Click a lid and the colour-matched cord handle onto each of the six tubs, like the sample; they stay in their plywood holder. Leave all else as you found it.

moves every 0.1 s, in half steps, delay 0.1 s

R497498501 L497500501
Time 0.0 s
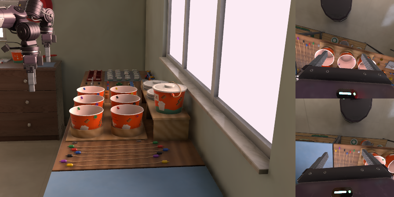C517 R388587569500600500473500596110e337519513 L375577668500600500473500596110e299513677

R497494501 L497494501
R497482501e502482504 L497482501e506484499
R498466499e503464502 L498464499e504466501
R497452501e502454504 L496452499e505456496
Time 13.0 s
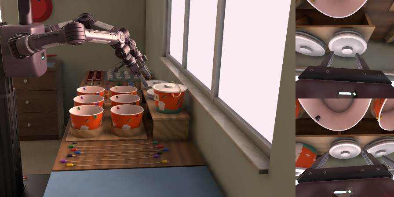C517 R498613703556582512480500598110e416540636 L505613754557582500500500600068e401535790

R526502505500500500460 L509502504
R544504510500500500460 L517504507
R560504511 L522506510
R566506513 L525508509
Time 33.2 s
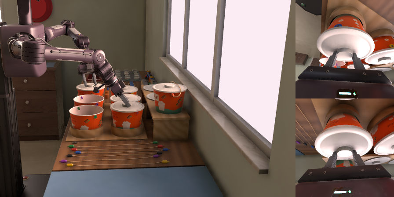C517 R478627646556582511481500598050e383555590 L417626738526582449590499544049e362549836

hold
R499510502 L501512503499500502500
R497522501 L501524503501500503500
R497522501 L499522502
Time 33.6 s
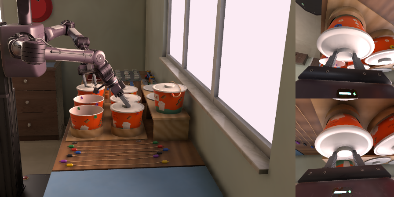C517 R478628646556582511481500598050e384555590 L417628738525582449590500544049e362549836

R498514499498500499518 L499514502500500500519
hold
R497502501 L497502501
R497504501500500500500
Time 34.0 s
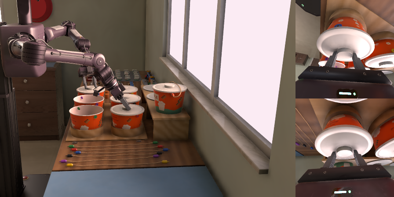C517 R479631646557582511481501598064e384556591 L417631739525582449590500544049e363551836

hold
L499502502
hold
hold
R497484501 L499482502
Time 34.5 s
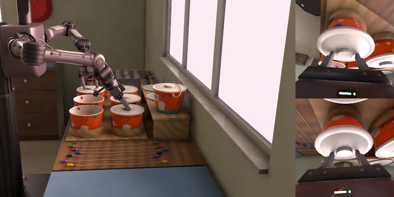C517 R479631646557581511481500598068e384556591 L417631738525582449590500544068e363551836

R499466504 L503464502500498500500e496482499
R509452523 L530456506500488500500e507474493
R514456543e536474526 L562460512500478500500
R522476560e549476538 L589476518500470500500
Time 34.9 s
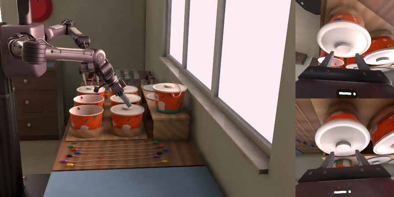C517 R479625648557582511481500598068e385554591 L420625739527582450588500547068e363548835

R527494571 L605492522500464500500
R529502575 L610502523500462500500
R528500574 L608500522500464500500
R526498573500498500500 L605500522500464500500e554490462
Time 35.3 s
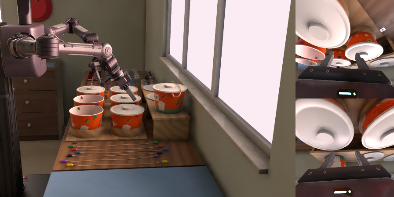C517 R486622663556582511481501598068e397551601 L442622743538583458573501568068e372545830

R524498572 L605498522499462497500e555492457
R526498573 L607498523499462497500e554498455
R528498574 L606500525501462498500e556500448
R532500574 L607500523501462498500
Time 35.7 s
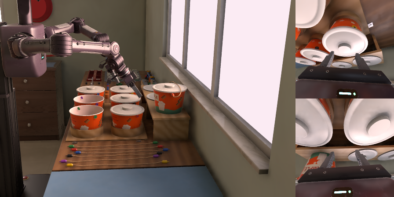C517 R492622679556582511480501598068e407550614 L466622748548582470551501586068e383544822

R537500570 L605502522501462498500
R548500568 L607502523501464498500
R560498564500498500500 L605500522501464498500e559514415
R569500558 L601500522500466500500e555516407
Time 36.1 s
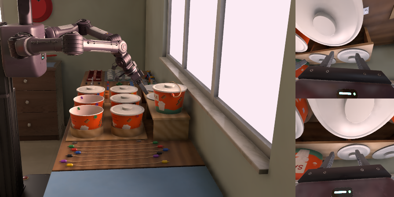C517 R502623695556582511480501598068e416551630 L491623753555582486525500597068e395546808

R572500550 L593500519500470500500e548526402
R559500537501500498500 L568500514501476498500e538528415
R540498522 L542498509501484498500e523518433
R519494508 L518498505e514514457
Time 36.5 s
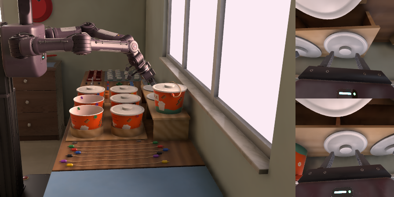C517 R517624706555583512479500598068e420554652 L512624757557582498502501600068e405550790

hold
hold
hold
hold
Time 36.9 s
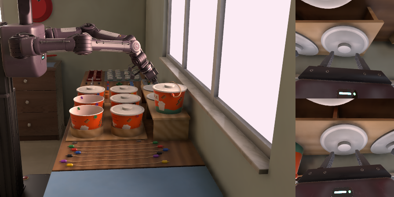C517 R520623707556582512479500598068e420554656 L514623758557582500499500600068e406550786

hold
R494500498 L494498498
hold
L493498500
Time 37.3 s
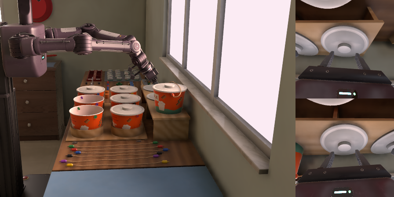C517 R520623707556582512479500598068e420554656 L514624758557582500499500600068e406550786

hold
hold
hold
R504510501 L508508498
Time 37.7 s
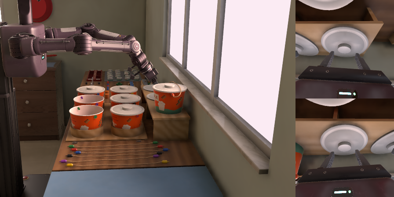C517 R520623707556582512479500598068e420554656 L514624758557582500499500600068e406550786

R513522502 L517520497501500498500
R513530502 L515530496
R507528500501498498477 L510528499501500498477
R500518500 L502518501
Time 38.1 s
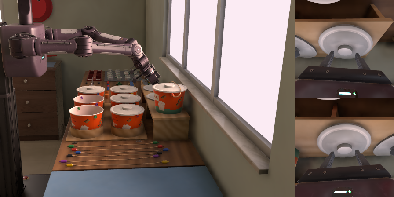C517 R523629708556582512479500598068e420558661 L518629757557582500499500600068e407554782

R497506498500500500500 L496506499
hold
hold
hold
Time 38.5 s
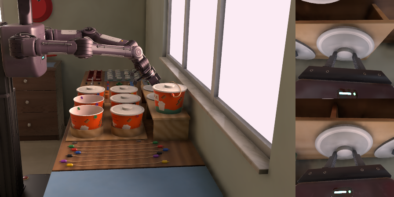C517 R524631708556582512478500598050e420560662 L518631757558582501500500600050e408556780

hold
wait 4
R492498497 L494496501
hold
R492498497
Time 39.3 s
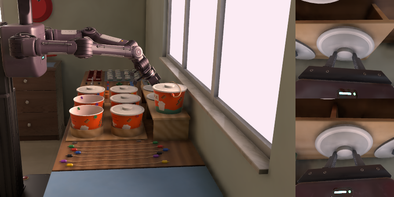C517 R523631708556582512478500598050e420560662 L518630757558582501500500600049e408556780

hold
hold
R494480498 L496480499
R489464495 L491462499499500502500
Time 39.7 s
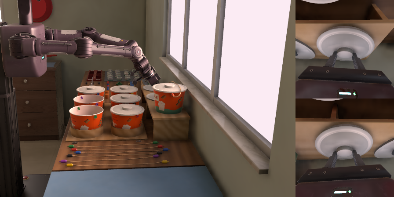C517 R523631708556582512478500598050e420559662 L518630757558582501500500600049e408556780

R468458486500496500500 L467458488499504502500
R443464474500492500500 L441464473500508500500
R422474462500486500500 L420476461500510500500e482468553
R407488455500482500500 L410488455500512500500e479474549
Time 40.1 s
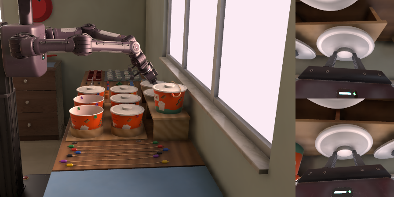C517 R517623705556582514476500597050e420554649 L512623755557582499502500600049e405550788

R403496450502482501500 L405496448499514502500e481486543
R404498446501480503500 L405498444499516502500e482488534
R407498441499478502500 L408498439500516500500
R408500436500478500500 L411498436500516500500
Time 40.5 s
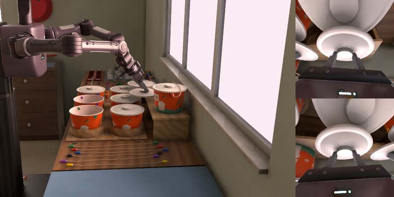C517 R497621695553582521462500593050e413552623 L492621744557582492513500599049e400544799

R409502435502478501500 L411498431499516502500
R412500434501478503500 L414498431501516503500e502494494
R412500434499478502500 L414500431500518500500e506488484
R412500434500478500500 L413500432500518500500
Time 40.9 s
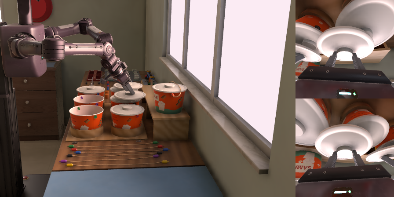C517 R475621678548582531446500584050e393553597 L470621727555582485526500596049e399542801

R412500434500478500500 L413500432500516500500
R412500434499478502500 L413498432500516500500
R412500434499478502500 L415498433500516500500e513496470
R413500435500480500500 L415500433499516502500e514492461
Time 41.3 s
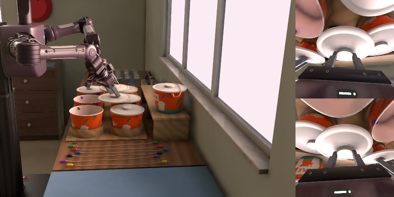C517 R458621665543582537434500575050e376556586 L454621713553582479537500593049e400542797

R412500434500480500500 L413498432499516502500e516494455
R412500434501478503500 L413498432500516500500e516496451
R417498437502478501500 L417500437500516500500e515498445
R423502442500480500500 L425504443500516500500e514502447
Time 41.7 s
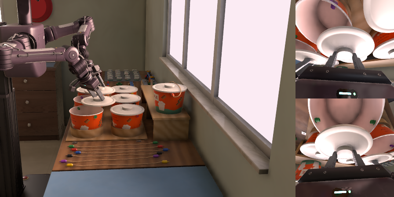C517 R437621649536582545422500562050e345561580 L432621696549582472550500587049e404540784

R446516462499488502500 L446516462500510500500e512508457
R473528482499494502500 L473526482499504502500e508514477
R491522496 L492520497499502502500
L499508502
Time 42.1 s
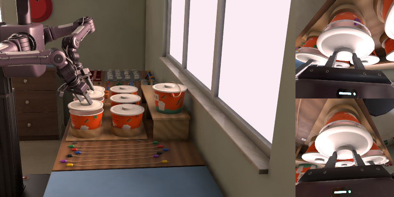C517 R427625641532582548417500556050e336562580 L423624689547582469555500584049e406541779

hold
R497498501
hold
R501506503 L498506503499500497500
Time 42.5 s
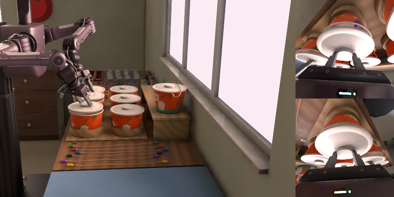C517 R427626641532582547417500556050e336562580 L423625689547582468555500583049e406542778

R504514505 L497516505501500496500
R502516504498500499500 L497518505499500497500
R499514502 L497516505
R494516501500500500500 L497518505502500501500
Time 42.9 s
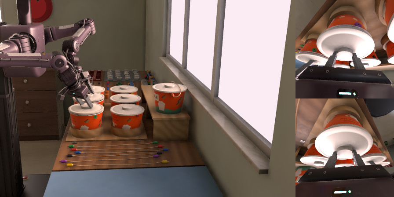C517 R428628642532582547417500556050e337561580 L423628689549582468555499583049e407543778

R492520497499500504500 L496520507503500502500
R490526493497500508500 L494524508504500505500
R485534490498500511500 L492534512507502507500
R485538490497502512500 L491536513509502508500
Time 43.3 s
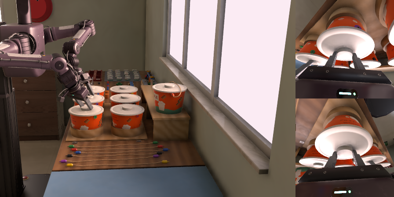C517 R428630642532582547417500556050e338561580 L423630690549582468555499583049e407545778

R485532490 L492530512
R492518494497502505500e504510501 L494516508505500503500e499500497
R497500501498502499500 L496498502500500500500e498494499
R499484502 L497482501500498500500e498488496
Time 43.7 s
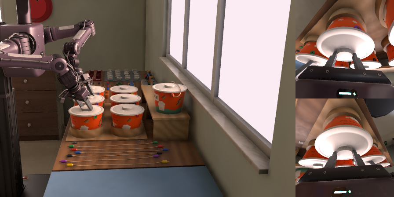C517 R428631642531582548417499555050e337562580 L423631690548582468556499583049e407545778

R501470503497500498500 L498468499e497484501
R497470505 L496472502499500497500e497484501
L495488504
hold
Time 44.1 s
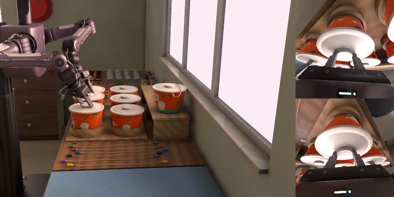C517 R428627642532582547417501555050e337562580 L423627689549582469555499583049e406542778

hold
hold
hold
R498498503
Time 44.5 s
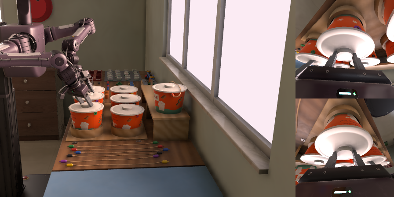C517 R428627642532582547417501555050e337562580 L423626689549581469555499583049e406542778

R501498506 L499500504
hold
hold
hold
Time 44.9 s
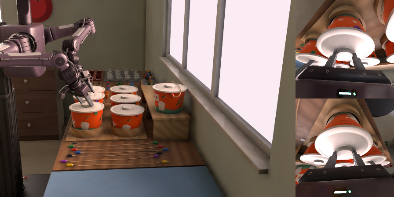C517 R428626642532582547417501555050e338562580 L423627690549581469555499583049e406542778

hold
R496510499503502499500 L496510499499500502500
R494522498 L496522499
R496522499502500501500 L497522501
R497512501499498502519 L499512502500500500519
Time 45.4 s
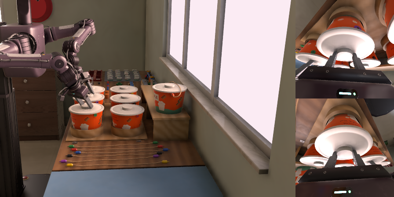C517 R428630642532582548417500556050e337562580 L423630689548582468555500583049e407545778

R499504502 L498506503
L496502502
hold
hold
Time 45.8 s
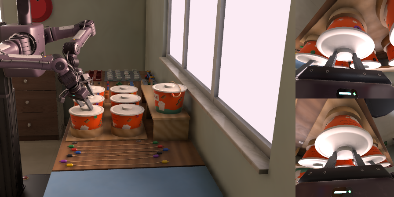C517 R428631642531582548417499555053e338562580 L423631689548582468555500583049e407545778

R497502501
hold
hold
R497482501 L499482502
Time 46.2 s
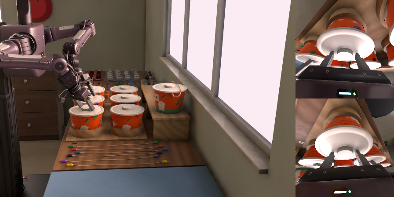C517 R428631642531582548417500555069e338562580 L423631689548582468555500583068e407545778

R501464503500502500460 L497464501502504501460
R508452513496510502460 L492452502503520502460
R519454522494518506460 L486454503506540506460e483474551
R529470529490524508500 L483472503506554509460e482484555
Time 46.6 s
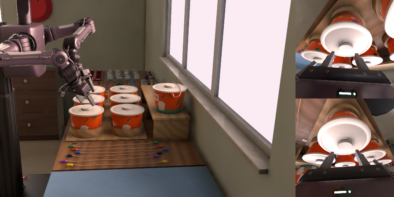C517 R429623643533583545420499560069e338562580 L422623689543583465564499577057e406542781

R532490531489528509460 L483490503509562508470e486496546
R534498532490530508469 L482498505512566508500e490496529
R532500528492530509500 L481500504513566506500e494492513
R529498529491528511500 L478498504514566504500e498488496
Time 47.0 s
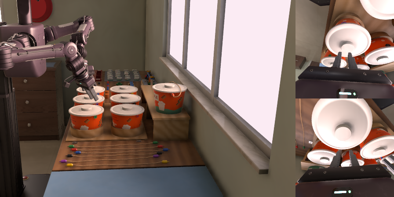C517 R437621650535588531434499575026e354559580 L418621690518588457592500539020e402539791

R529498532491528511500 L478498507515564503500e501484484
R531498533492530512500 L481498511513564502500e501478474
R529498532494530513500 L482500512514566500500
R528498531494530513500 L482500512514566497500
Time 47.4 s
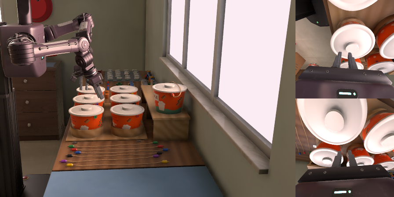C517 R444621656532593518453499588021e374555585 L414621691496593463600500491020e402535788

R527498532494528513500e581474552 L483498511513564494500
R528498533494528513500e574468554 L485498512512564493500
R528496533496530514500e568466560 L485498512512566493500
R526496534496530514500e560466562 L487498513511566491500
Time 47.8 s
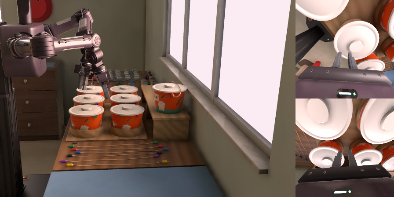C517 R451621663525597507474499596021e391549596 L411621694485596478583500444020e402529779

R527498532497528512500e553466564 L488498511509564489500
R528498533498528513500e548468565 L488498511508564488500
R527496535500530514500e544470568 L489498509506566487500
R527496535500530514500e538472569 L491498511506566484500
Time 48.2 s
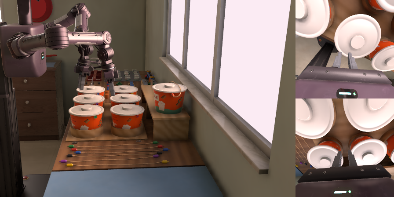C517 R458621670515599501496499600021e403542610 L409621696485599492545500411020e399521769

R527498535499528512500e534476571 L491498511504564486500
R526496537501528513500e530482570 L491498511502564487500
R524496535501528513500e527486568 L493498507500562486500
R520496528501522510500e520492557 L494496506499550487500
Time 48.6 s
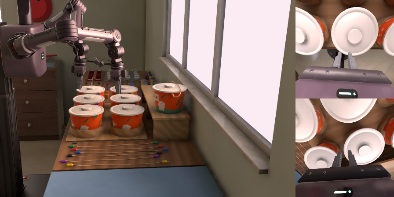C517 R464621677504600499519500598021e410536624 L408621698495600500497500400020e394513762

R513498521503516507500e514496540 L494498506498536492500
R505498511 L496498502499518497500
R501498503 L497498501
L497500501500500500500
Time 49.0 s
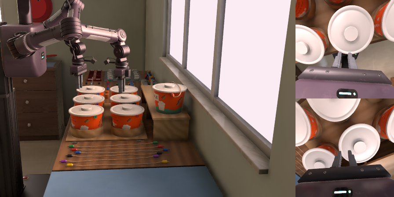C517 R467620681500600500528500596021e413534633 L407620698499600500475500403020e391510761

hold
hold
B499497502
B498491504
